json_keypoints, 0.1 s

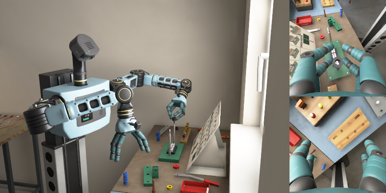R 513 -198 1062, 16 -6 -98, -34 -94 0, 112, tips 19 -66 131, 19 66 131, -19 66 131, -19 -66 131. L 302 449 985, 9 -80 -60, -99 -11 -1, 16, tips 18 16 131, 19 -16 131, -19 -18 131, -19 18 131. Base. Camera 1229 -1064 1581, -58 77 -26, 81 59 -2
{"right": {"points": [493.0, -190.5, 1180.1, 535.1, -136.2, 1061.7, 489.9, -259.8, 1062.1], "thumb": [18.6, -66.0, 131.1], "index": [18.6, 65.9, 131.1], "middle": [-18.6, 65.9, 131.1], "ring": [-18.6, -66.0, 131.1]}, "left": {"points": [291.0, 544.7, 1056.7, 284.5, 446.9, 985.1, 319.9, 450.9, 985.4], "thumb": [18.3, 16.1, 130.9], "index": [18.6, -15.7, 131.0], "middle": [-18.6, -17.8, 131.2], "ring": [-18.6, 17.9, 131.3]}, "base": [0.0, 0.0, 0.000]}

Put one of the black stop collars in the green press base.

{"right": {"points": [492.9, -190.9, 1180.0, 535.1, -136.4, 1061.8, 489.9, -260.0, 1061.9], "thumb": [18.6, -65.8, 131.2], "index": [18.6, 65.7, 131.2], "middle": [-18.6, 65.7, 131.2], "ring": [-18.6, -65.7, 131.2]}, "left": {"points": [291.0, 544.6, 1040.5, 284.5, 446.8, 969.0, 320.2, 450.8, 969.3], "thumb": [18.3, 16.5, 130.8], "index": [18.6, -15.6, 130.9], "middle": [-18.6, -6.3, 127.2], "ring": [-18.6, 5.5, 127.3]}, "base": [0.0, -0.2, 0.000]}
